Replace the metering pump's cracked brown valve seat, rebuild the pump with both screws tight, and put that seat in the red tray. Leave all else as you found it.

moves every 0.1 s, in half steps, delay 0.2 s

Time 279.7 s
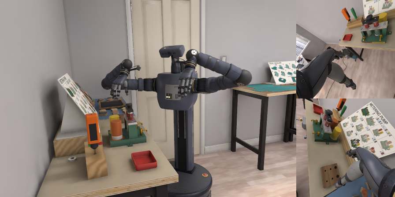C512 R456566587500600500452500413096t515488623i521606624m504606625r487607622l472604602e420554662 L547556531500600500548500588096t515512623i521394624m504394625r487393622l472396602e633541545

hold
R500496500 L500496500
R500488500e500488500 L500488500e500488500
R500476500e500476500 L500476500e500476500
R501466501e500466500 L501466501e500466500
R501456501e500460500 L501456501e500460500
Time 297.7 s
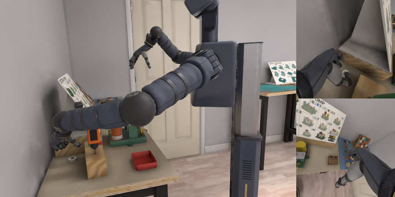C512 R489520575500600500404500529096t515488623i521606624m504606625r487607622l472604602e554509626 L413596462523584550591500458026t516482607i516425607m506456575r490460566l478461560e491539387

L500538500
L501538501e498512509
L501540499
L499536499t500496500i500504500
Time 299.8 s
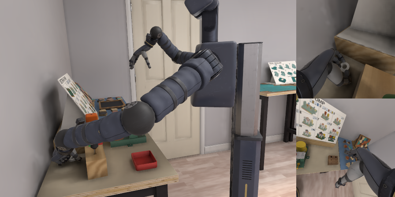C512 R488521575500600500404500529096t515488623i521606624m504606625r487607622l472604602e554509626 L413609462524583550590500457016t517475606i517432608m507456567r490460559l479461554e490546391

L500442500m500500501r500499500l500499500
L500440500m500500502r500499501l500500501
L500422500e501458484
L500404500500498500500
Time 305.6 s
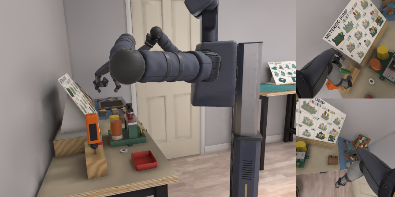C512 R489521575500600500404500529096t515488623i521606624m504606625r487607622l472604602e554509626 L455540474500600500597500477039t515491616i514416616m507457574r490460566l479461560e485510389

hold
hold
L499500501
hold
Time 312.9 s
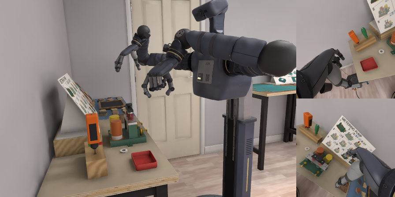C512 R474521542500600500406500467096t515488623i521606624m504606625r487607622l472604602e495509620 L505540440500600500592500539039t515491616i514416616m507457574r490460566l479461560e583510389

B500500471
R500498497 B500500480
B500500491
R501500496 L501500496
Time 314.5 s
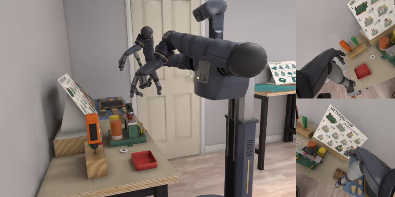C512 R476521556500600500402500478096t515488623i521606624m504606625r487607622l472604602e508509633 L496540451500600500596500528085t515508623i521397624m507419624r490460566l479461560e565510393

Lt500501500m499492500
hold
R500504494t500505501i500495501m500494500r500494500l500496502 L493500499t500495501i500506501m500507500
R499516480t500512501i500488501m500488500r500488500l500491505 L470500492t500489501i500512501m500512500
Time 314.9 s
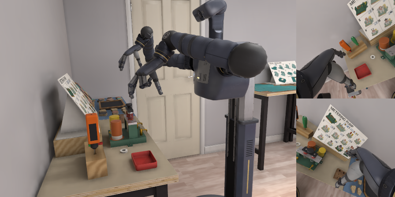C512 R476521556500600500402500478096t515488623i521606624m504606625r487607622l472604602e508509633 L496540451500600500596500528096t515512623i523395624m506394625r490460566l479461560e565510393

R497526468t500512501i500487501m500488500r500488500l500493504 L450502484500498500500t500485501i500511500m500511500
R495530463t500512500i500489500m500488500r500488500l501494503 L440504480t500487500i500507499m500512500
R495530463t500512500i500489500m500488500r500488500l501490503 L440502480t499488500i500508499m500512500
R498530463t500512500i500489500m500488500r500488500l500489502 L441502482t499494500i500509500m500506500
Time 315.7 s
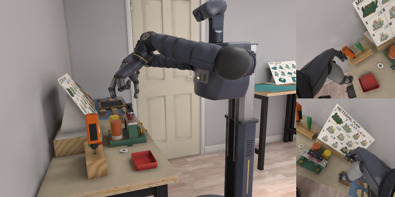C512 R475531543500600500402500478049t515515624i521579626m504579625r488579622l473583609e501512625 L475540445501600501596499529059t515490624i523415626m506416626r490460566l479461560e556512397

R495530463t500504500m500495500 L443500483t501489499i500506500m500507499r500500499l500500499
R497530465 L441502482500498500500t500504500i500501500m500499500r500500501l500500501
R498528463t500509499i500495499m500497499 L441502482
R498530463t500501500i500500499m500499500e487504472 L443506483500498503500
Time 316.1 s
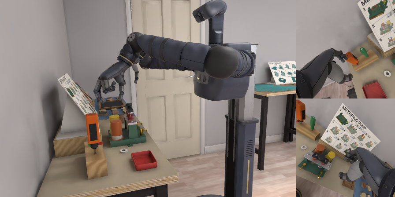C512 R474538535500600500403500477044t515517625i521576626m504576625r488577622l472578609e497516618 L462541441501600500595499530047t516482624i524419626m506421625r490460565l479461559e550511400

R497530465i500501500e487508472 L445508483
R497530465e487516469 L448518483499498501500
R498532463e489516468 L458526486
R497530465 L477526493
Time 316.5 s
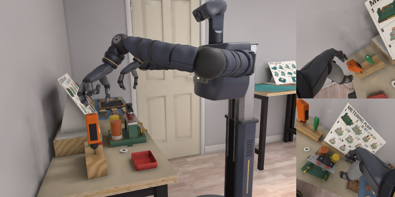C512 R474545527500600500403500477041t515519624i521575625m504575625r488576622l472578609e494517612 L450543437500600500595500531056t515489624i524418626m506418625r490460566l479461560e543511405

R498532466 L496524499
R500534467500498500500 L503516500
R497532468 L500502500
R497538473
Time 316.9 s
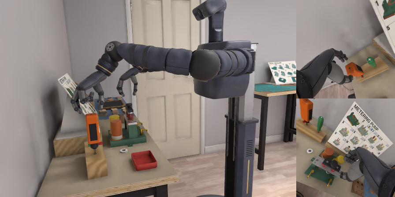C512 R473552519500600500403500477042t515518624i521575625m504575625r488576622l472578609e492521605 L445548436500600500595500532056t515489624i524418626m506417625r490460566l479461560e540513408

R499540480
R501540490 L501500501
R503538497t500502500i500499500r500497500l500497500
R500538500t501510498i500495499m500497499
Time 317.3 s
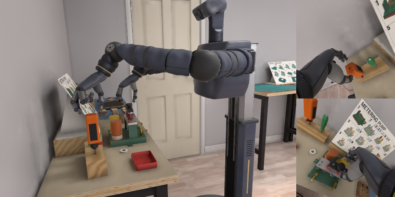C512 R472560514501600500403501476042t515518624i521575625m504575625r488576622l472578609e491525600 L445548436500600500595500532056t515489624i524418626m506417625r490460566l479461560e540513408

R499536501t500505500i500495500m500495500r500495500l500495500e502512504
R499522501t500503500i500496500r500495500l500495500
R500508500t499497501i500496501m500496501r500495500l500495500
Ri500496500m500495500r500495500l500495500
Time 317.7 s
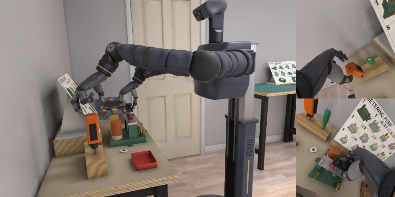C512 R472569514500600500403500476032t516524624i521571625m504571625r488572622l472573609e491530600 L445549436500600500595500532056t515489624i524418626m506417625r490460566l479461560e540514408

Ri500495500m500495500r500495500l500495500
Rt500499500i500494500m500494500r500495500l500495500
Ri500495500m500495500r500495500l500495500
Rm500494500r500494500l500495500
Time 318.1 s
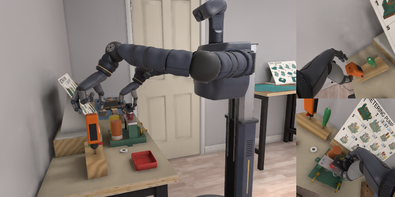C512 R472569514500600500403500476029t515522625i521565626m504566626r488565622l472567609e491530600 L445548436500600500595500532056t515489624i524418626m506417625r490460566l479461560e540514408

R501500501t501509499i500496499m500498499r500494500l500495500
Rt502521495i500491497m500497498r500497499
Rt503531490i499486495m500494497r500495498
Rt502530490i499485494m500493497
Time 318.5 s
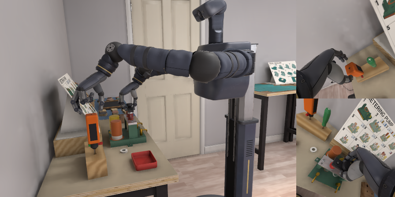C512 R472569514500600500403500476025t515523625i521562626m504562626r487560622l472561609e491530600 L445548436500600500595500532056t515489624i524418626m506417625r490460566l479461560e540514408

Rt502530489i499482493m500491496r501495498l500498500
Rt501530490
hold
Rm501491497
hold
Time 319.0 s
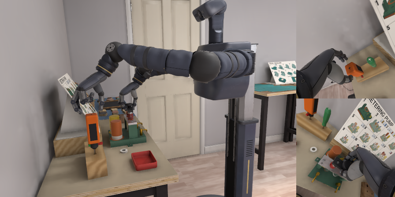C512 R472569514500600500403500476022t516525624i521562625m503562625r488561622l472558609e491530600 L445548436500600500595500532056t515489624i524418626m506417625r490460566l479461560e540514408

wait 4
L503498500
hold
hold
R500476500 L500520500
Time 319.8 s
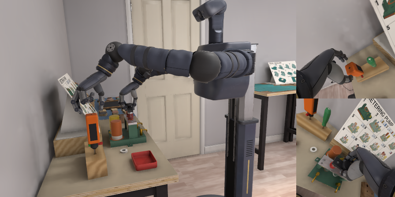C512 R472569514500600500403500476022t516525624i521562625m504562625r488561622l472558609e491530600 L445548436500600500595500532056t515489624i524418626m506417625r490460566l479461560e540514408

R499450504 L500542500t500497500i500502500m500503500
R492442530 L501552501t500492500i500503500r500500499l500500499
R483446560t500530490 L501548501500502500500t500497500i500503500r500500499
R474464585 L500532503t500496500i500505500m500505500r499500500
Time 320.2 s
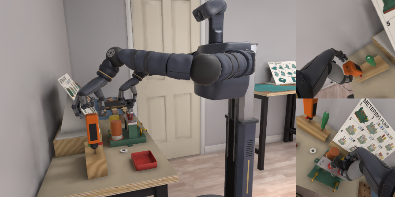C512 R472562515500600500403500476022t516525624i521562625m504562625r488560622l472558609e491527600 L445554436500600500595500532053t515487624i524419626m506419625r490460566l479461560e540516407

R470486595e537488587 L500512503t500496500i500505500r500500501
R470510595e545498590 Li500505500m500505500
R474530588e549510580 Lt500496500i500506500m500505500
R481556569e545522563 L501502499t500496500i500506500
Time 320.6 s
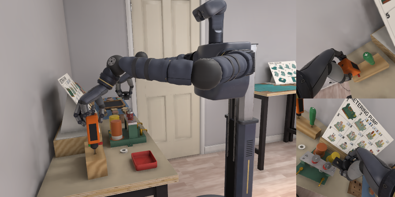C512 R466556533500600500403500476022t516525624i521562625m504562625r488561622l472558609e497524616 L445560436500600500595500531042t515481625i523424626m506424625r490460566l478461559e541520407

R484578550e537526545 Lt500494499i500503499m500502499r500500499
R489592536t499530490 Lt501482496i499507498m500506498r500500497l501500498
R491598527 Lt502471491i499513496m500511496
R493598523 Lt502471491i498514497m500513496r500500497l501500497
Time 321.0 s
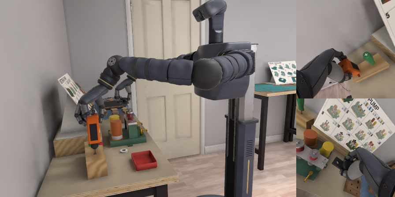C512 R462570548500600500403500476022t516525624i521562625m504562625r488561622l472558609e507527631 L445560436500600500595500531038t515480625i524427625m506426625r490460566l478461559e541520407

R494598522 Lt503471491i498516497m499515496r500500497
R494598522 Li498516496r500500497l500500498
R495594517e511526502 Li499517496r500500497l500500498
R498570509 Lr500500497l500499498
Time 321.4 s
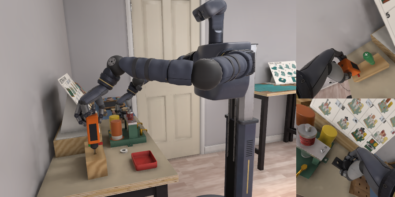C512 R461592553501600500403501476022t515525624i521562625m504562625r488561622l472558609e512535635 L445560436500600500595500531036t515478624i523427625m506427625r490460562l479461556e541520407

R500544500
R501524499 Li498516496r500499498l500499498
R500512500
L500500500
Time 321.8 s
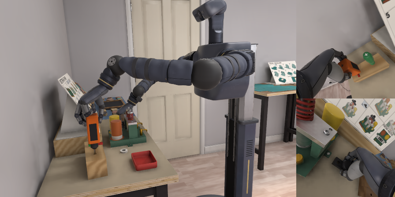C512 R460606554500600500403500476022t515525624i521562625m504562625r488561622l472558609e514541634 L445560436500600500595500531036t516478624i524427625m506427625r490460559l479460553e541520407

Lr499499498l500499499
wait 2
Rt499516496i500491497m500496498r500498499 L500474500r500498499
R501502501t500499500i500499500m500499500r500499500 L500448500
Rt500499500i500502500m500502500r500501500l500502500 L499432501
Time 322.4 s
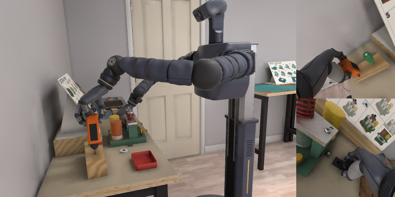C512 R460607554500600500403500476022t515525624i521562625m504562625r488561622l472558609e514541634 L446560436500600500595500531036t516478624i523427625m506427625r490459556l478458551e541520407

R501502501t500498500i500503500m500503500r500503500l500503500 L500432503e496466504
Rt500498500i500504500m500504500r500505500l500505500 L501434501e496466504
Rt500494500i500509500m500510500r500511500l500511500 L502434504e493468507
Rt500493500i500512500m500510500r500511500l500512501 L505426524e492468512
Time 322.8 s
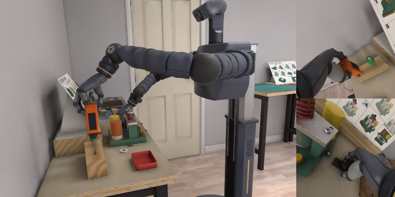C512 R460607554500600500403500476027t515522625i521564625m504563625r487562622l472559609e514541634 L445548436500600500595500531036t516478624i523427625m506427625r490457556l478458551e540514408

R501498501i500512500m500509500l500512500 L511418548e484460521
R500480503t500496500i500509500m500506500 L514418567500502500500e483456525
R500460503t500501500i500503500m500502500l501504499 L518426576
R501450501t500503500i500498500m500499500 L521434581500502500500
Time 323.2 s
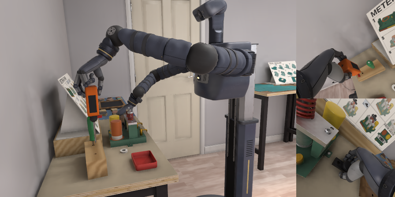C512 R460607554500600500403500476043t515516624i521575625m504574625r487574622l472573610e514541634 L447532441500600500595500531036t516478624i523427625m506427625r490457556l478458551e538507410

R501448499497500500500t500497500i500502500m500505500r500506500l501506500 L524444587
R503448497484500496500t500488500i500511500m500514500r500515500l500512500 L524458592500502500500
R503446500471500493500t500480500i500519500m500520500r500520500l500517498 L523470597500504500500
R504444501466500490500r500516499 L525482601t501470490m500514495l500500499e474478544
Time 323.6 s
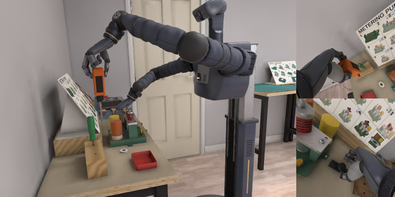C512 R460597554500600499403500477046t515517624i521577625m504576625r487576622l473578609e514538636 L451518459500600500595500530036t516478624i523427625m506427625r490457556l478458551e533499417

R504444498464500492500l500506498 L526490602e475476548
R506446497464500492500l500504498 L526496602501502499500e474482552
R506446497464500492500 L525498601501504499500e473486556
R503446497463500490500 L525498601e475486561
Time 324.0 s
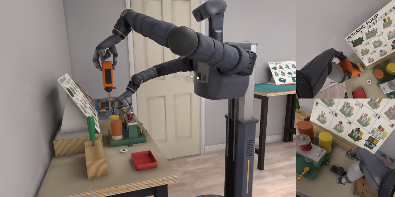C512 R461585553506597475403500477084t515497625i521596625m504596625r487597621l473595607e520532643 L456514481500600500596500528036t515478624i523427625m506427625r490457556l478458551e527494427

R504448498463500490500 L525498601500502500500e477482563
R504446498464500492500 L525498601500502500500e486466566
R506448497464500492500 L526500599500502500500e489466568
R507450495466500490500 L526510596500502500500e488484570
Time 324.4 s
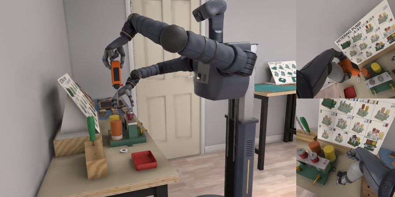C512 R462572551512586450403500476085t515496624i521596625m504596625r487598621l473595607e526528648 L462514503500600500597500526036t515478624i523427625m506427625r490457556l478458551e522490441

R507450495466500490500 L524526592500504500500t503471491e485502567
R507450495463500490500 L517556570e484522545
R505450494463500490500 L511576545e487524523
R504450493464500492500 L507562520e496510507
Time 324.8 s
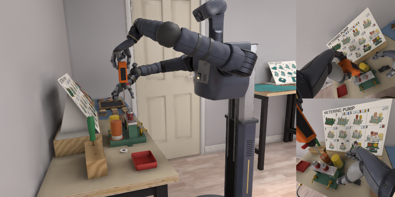C512 R463560550517568429403500476085t515496624i521596625m504596625r487598621l473595607e531526651 L468517525500600500597500524036t515478624i523427625m506427625r490457556l478458550e519486456

R505452491467500492500 L503534503e501498499
R504470496478500494500 L501512499e501498496
L501502499e500500497
R503500500 Le501500496
